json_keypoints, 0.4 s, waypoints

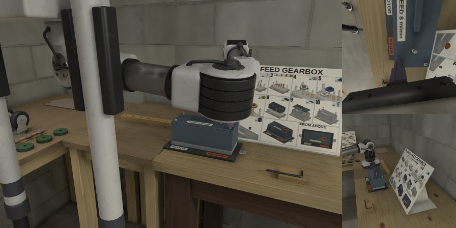R 554 -295 114, 0 1 -100, 97 22 1, 0. Base. Camera -237 -459 399, 86 41 -31, 42 -91 -1
{"arm": {"points": [553.2, -296.4, 233.9, 544.0, -297.6, 113.9, 563.5, -293.1, 114.0]}, "base": [0.0, 0.0, 0.000]}

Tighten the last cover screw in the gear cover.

{"arm": {"points": [553.7, -296.8, 217.4, 543.6, -296.2, 97.4, 564.0, -294.6, 97.4]}, "base": [0.1, 0.0, 0.000]}
